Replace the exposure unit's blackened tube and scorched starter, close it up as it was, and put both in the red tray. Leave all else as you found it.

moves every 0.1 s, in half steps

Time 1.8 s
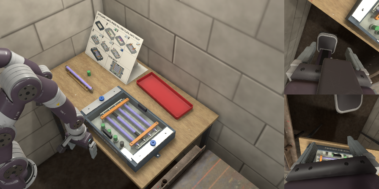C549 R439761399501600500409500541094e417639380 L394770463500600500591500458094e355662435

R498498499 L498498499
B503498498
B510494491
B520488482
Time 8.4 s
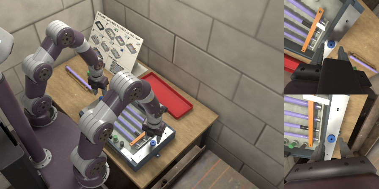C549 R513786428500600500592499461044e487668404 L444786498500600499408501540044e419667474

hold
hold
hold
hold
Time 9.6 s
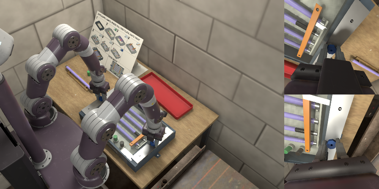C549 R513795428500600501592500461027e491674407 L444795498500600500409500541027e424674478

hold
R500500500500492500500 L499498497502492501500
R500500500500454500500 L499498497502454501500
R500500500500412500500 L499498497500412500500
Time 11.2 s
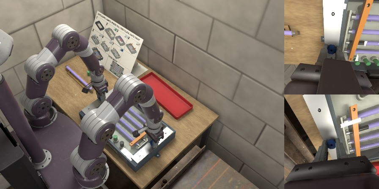C549 R513795428501600500433500574027e490674407 L444795498500600500566500425027e423674477

R500500500500384500500 L502498501500384500500
R500500500500384500500 L502498501500384500500
R500500500498384499500 L502498501500382500500
R500500500498384499500 L502498501500382500500
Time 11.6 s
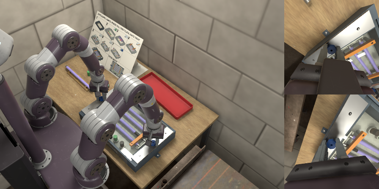C549 R513795428501600501401501510027e490674407 L444795498500600500599500488027e423674477

R500500500498384499500 L502498501500384500500
R500500500498384499500 L501498503500384500500
R500500500498384499500 L501498503500384500500
R500500500498384499500 L501498503500384500500
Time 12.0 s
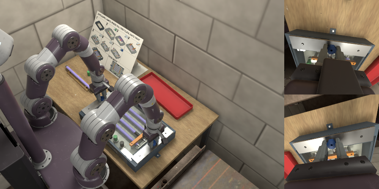C549 R513795428501600501426501433027e490674407 L444795498500600500575500566027e423674477

R500500500500386500500 L499498502500384500500
R500500500500386500500 L499498502502382501500
R500500500500384500500 L499498502502382501500
R500500500500388500500 L499498502502388501500
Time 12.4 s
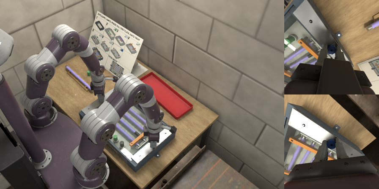C549 R513794428500600501510501401027e490674407 L444795498500600500491500600027e423674477

R500500500500412500500 L500498500502412501500
R500500500500440500512 L498498499502440501512
R500500500500470500500 L498498499500470500500
hold
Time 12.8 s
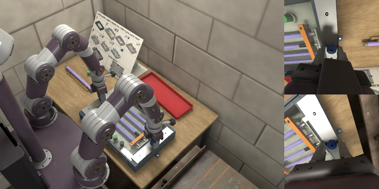C549 R513795429500600501546501411039e490675407 L445795498500600500455500589039e423674477

L498498499
hold
hold
hold
hold
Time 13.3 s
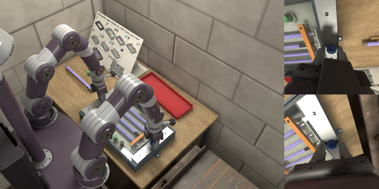C549 R513795428500600501546501411039e490675407 L444795498500600500455500590039e423674477

hold
hold
R497496498
hold
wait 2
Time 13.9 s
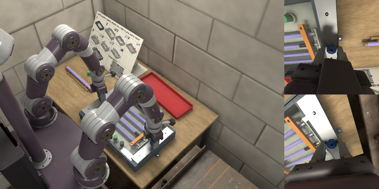C549 R513794428500600501546501411039e490674406 L444795498500600500455500590039e423674477

R499500497500544500500 L498500499500546500500
R499500497500590500500 L498500499500590500500
R498498499500612500500 L498498499500612500500
R498498499498614499500 L498498499500612500500
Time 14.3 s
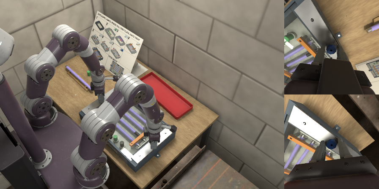C549 R513795428500600501506501400039e490674406 L444795498500600500495500600039e423674477

R498498499498614499500 L498498499500614500500
R498498499501612498500 L498498499500614500500
R498498499501612498500 L499498497500614500500
R498498499500614500500 L499498497500612500500
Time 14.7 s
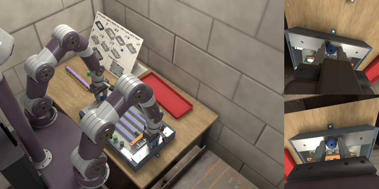C549 R513794428501600501424502435039e490674406 L444795498500600501577499564039e423674477

R498498499500614500500 L498498499500612500500
R498500499500612500500 L498500499498612499500
R498500499500612500500 L498500499498614499500
R498498499500614500500 L498498499500614500500
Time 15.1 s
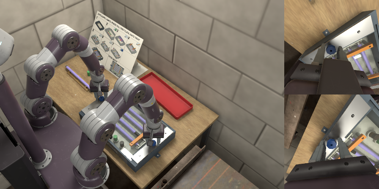C549 R513795428501600500400501501039e490674407 L445795498501600500600499498039e423674477

R498498499500614500500 L498498499500612500500
R498498499501614498500 L499498497500614500500
R499498497501612498500 L498498499500614500500
R498498499500612500500e499500497 L498498499500612500500e507498504
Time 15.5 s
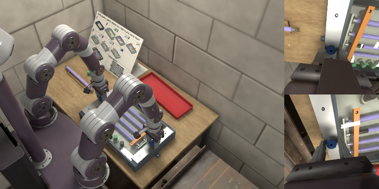C549 R513795428501600500433501574039e489674406 L445795498501600500566499425039e423674477

R498498499502614501500 L498500499500612500500
R498500499500614500500 L498500499500614500500
R499500497500614500500 L498498499500614500500
R498498499500612500500 L498498499501612498500
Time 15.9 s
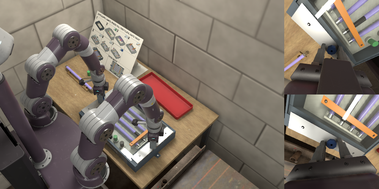C549 R513795428501600500508500600039e490675406 L444795498500600499490499400039e423674478

R498498499501612498500 L498498499501612498500
R498498499501612498500 L498498499500612500500
R498498499501612498500 L498498499502614501500
R498498499500614500500 L498498499500614500500
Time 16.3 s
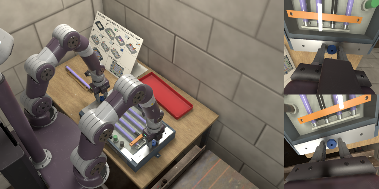C549 R513794428501600500578499562039e489675406 L444795498500600499421499439039e423674477

R498498499500614500500 L498498499500614500500
R498498499500608500500 L498498499500608500500
R498498499501584498500 L499500497500586500500
R498498499501558498478 L499500497500558500478
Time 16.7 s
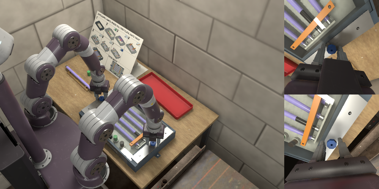C549 R513794428500600500599500483039e489675406 L444795498499600500402499519039e424674477

R498498499500530500500 L498498499501530498500
R498498499500510500500
hold
hold
hold
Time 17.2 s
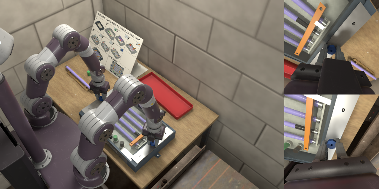C549 R513794428501600500595500470027e489675406 L444795498499600500405499532027e424674477

R498498499500454500500 L500498500501454498500
R498498499500408500500 L500498500501408498500
R499498497500388500500 L500498500501386498500
R499498497500388500500 L500498500501386498500
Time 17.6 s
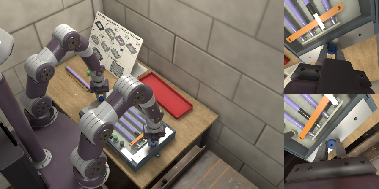C549 R513794428501600500598499521027e489675406 L444795498499600500402499481027e423674477

R499498497500388500500 L500498500501386498500
R499498497500386500500 L500498500501386498500
R499498497500386500500 L500498500500386500500
R499498497500386500500 L500498500502386501500
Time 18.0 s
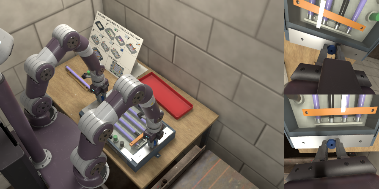C549 R513794428501600500560499580027e489675406 L444795498500600499439499421027e423674477

R499498497500386500500 L500498500502386501500
R499498497500386500500 L500498500502388501500
R499498497500386500500 L500498500502386501500
R499498497498388499500 L500498500502386501500
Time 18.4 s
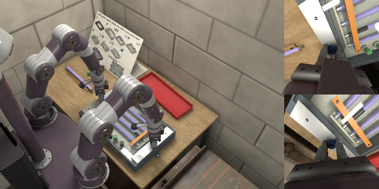C549 R513794428501600500472500596027e489675406 L444795498500600499526499404027e423674477

R498498499498388499500 L500498500502388501500
R498498499500386500500 L500498500502388501500
R498498499498386499500 L500498500502388501500
R498498499498386499500 L500498500502386501500
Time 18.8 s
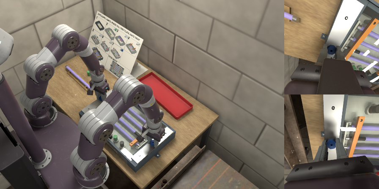C549 R513794428501600501411501545027e489675406 L444795498501600500588499453027e423674477

R498498499498386499500 L500498500502386501500
R498498499498386499500 L500498500502386501500
R498498499498388499500 L500498500502388501500
R498498499500388500500 L500498500500386500500
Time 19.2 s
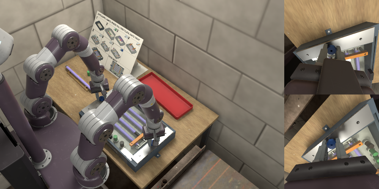C549 R513794428501600501406501466027e489675406 L444795498500600500594500533027e423674477

R498498499500386500500 L500498500500386500500
R498498499500386500500 L500498500500388500500
R498498499500386500500 L500498500500388500500
R498498499500388500500 L500498500502386501500
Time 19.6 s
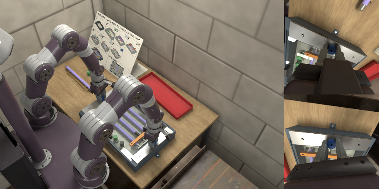C549 R513794428501600501461501408027e489675406 L444795498500600500541500591027e423674477

R498498499500388500500 L500498500502386501500
R498498499500390500500 L500498500500390500500
R498498499500414500500 L500498500500414500500
R498498499500442500512 L500498500500442500512
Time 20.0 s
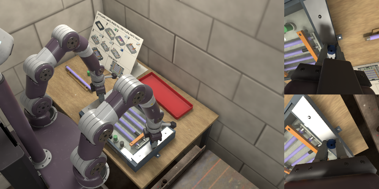C549 R513794428501600501528501404027e489675406 L444795498500600500473500596027e423674477

R498498499500470500500 L500498500500470500500
hold
hold
hold
hold
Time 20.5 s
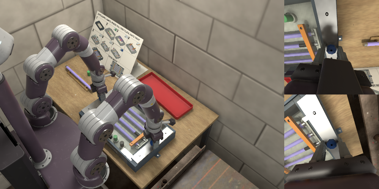C549 R513794428500600501546500411039e489675406 L444794498500600500455500589039e423674477

hold
R498500499500546500500 L500498500500546500500
R498500499500590500500 L500498500500592500500
R498498499500612500500 L498498499500612500500
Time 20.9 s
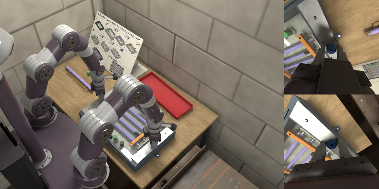C549 R513794428500600501506501400039e489675406 L445794498500600500495500600039e423674477

R499498497500612500500 L499498497500612500500
R499498497498614499500 L499498497500614500500
R498498499498614499500 L498498499500614500500
R498498499501614498500 L498498499500612500500
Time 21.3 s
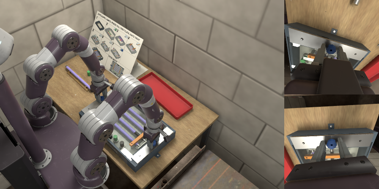C549 R513794428501600500431501428039e489675406 L445794498500600501570500572039e423674477

R498498499501612498500 L498498499498612499500
R498498499500612500500 L498498499498614499500
R498500499500614500500 L498500499500614500500
R498500499500614500500 L498500499500614500500
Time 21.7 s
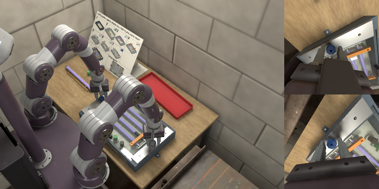C549 R513794428502600500400502501039e489675406 L444795498500600500600500497039e423674477

R498498499500614500500 L498498499500614500500
R498498499500612500500 L498498499500612500500
R498498499500614500500 L498498499500614500500
R498498499503614499500 L499498497500612500500
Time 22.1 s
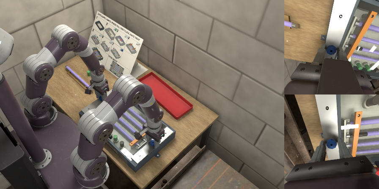C549 R513794428501600500425501567039e489675406 L444794498500600500574500432039e423674477

R498498499501612498500 L498498499500612500500
R499500497500612500500 L498498499500614500500
R498500499500614500500 L498498499500614500500
R498498499500614500500 L498498499500612500500
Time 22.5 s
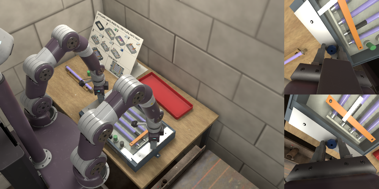C549 R513794428501600500508500600039e489675406 L444794498500600500491500400039e423674477

R498498499501612498500 L498498499500612500500
R498498499501612498500 L498500499500614500500
R498498499501614498500 L499500497500614500500
R498498499500614500500 L498498499500612500500
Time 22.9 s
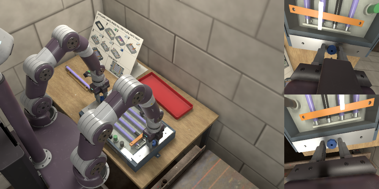C549 R513794428501600500579499562039e489675406 L445794498500600500421499439039e423674477

R498498499500614500500 L498498499500614500500
R498498499501612498500 L498498499500614500500
R498498499501608498500 L498498499500610500500
R498498499500586500500 L498498499500586500500
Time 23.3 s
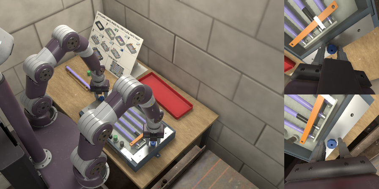C549 R513794428500600500599500488039e489675405 L444794498499600500401499514039e423674477

R498498499500558500478 L498498499501558498478
R499500497500530500500 L498498499501528498500
L498498499500508500500
R498498499
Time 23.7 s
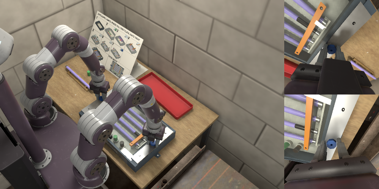C549 R513794428500600500595500469033e489675405 L444794498499600500405499532027e423674476

hold
L501498498500500500500
hold
hold
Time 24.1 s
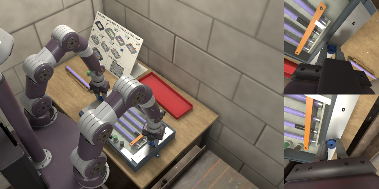C549 R513794428500600500595500470027e489675405 L444794498499600500405499532027e423674476

R498498499500454500500 L501498498500454500500
R498498499500408500500e498500499 L501498498500408500500e506498506
R498498499500388500500 L501498498500388500500
R498498499502386501500 L501498498500386500500
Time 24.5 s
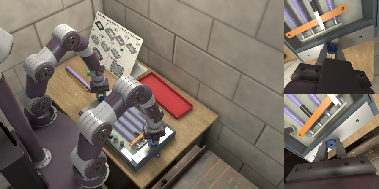C549 R513794428501600500595499530027e489675405 L444794498499600500404499472027e423674477

R498498499502386501500 L501498498500384500500
R498498499500384500500 L501498498500384500500
R498498499500386500500 L501498498500384500500
R498498499500388500500 L501498498500384500500
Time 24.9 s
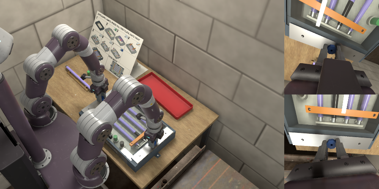C549 R513794428501600500542499591027e489675405 L444794498500600499456499410027e423674477

R498498499499388502500 L503498499500386500500
R498498499499386502500 L503498499500386500500
R498498499499386502500 L503498499500384500500
R498498499499388502500 L503498499500384500500
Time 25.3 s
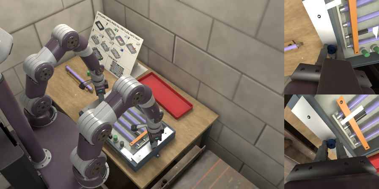C549 R513794428501600500472500596027e489675405 L444794498500600499525499403027e423674477

R498498499499386502500 L503498499500384500500
R498498499500386500500 L502498501502386501500
R498498499500386500500 L502498501502384501500
R499498497498388499500 L502498501502384501500
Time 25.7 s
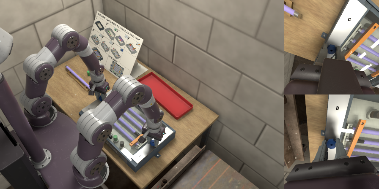C549 R513794428501600501407501536027e489675405 L444794498500600500593499462027e423674477

R499498497498388499500 L502498501502386501500
R499498497500386500500 L502498501502386501500
R499498497498386499500 L502498501502384501500
R499498497498386499500 L501498503502384501500
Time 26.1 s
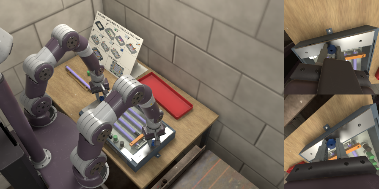C549 R513794428501600501410501456027e489675405 L444794498501600500591499542027e423674477

R499498497500388500500 L501498503502386501500
R499498497500386500500 L499498502502384501500
R499498497498386499500 L499498502502384501500
R499498497498386499500 L499498502500384500500
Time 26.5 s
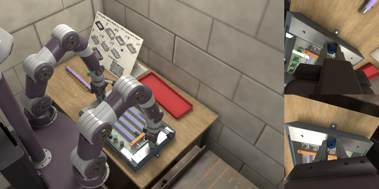C549 R513794428501600501461501408027e489675405 L444794498500600500541500591027e423674477

R499498497500388500500 L499498502500386500500
R499498497500392500500 L500498500502390501500
R499498497498414499500 L500498500502412501500
R498498499498442499512 L500498500500440500512
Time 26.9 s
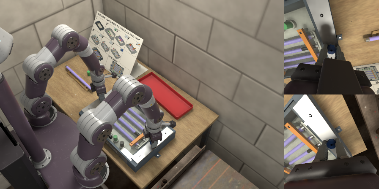C549 R513794428501600501538501407027e489675405 L444794498500600500464500593027e423674477

R500498500500470500500 L500498500500468500500
R500498500500488500500
hold
hold
